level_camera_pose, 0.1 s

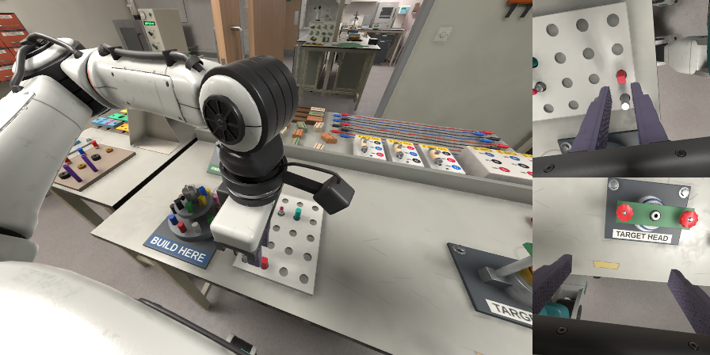R 399 178 48, 0 100 0, 93 0 -36, 128. L -14 313 145, -1 100 1, -32 0 -95, 27. Base. Head 21 43. Camera 380, 0 68 73, 100 0 0
R600544262500600500593500464128 L496578286499600501468500405027 B500500500 E500500

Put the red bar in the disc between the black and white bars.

L498580285500600500468500405027
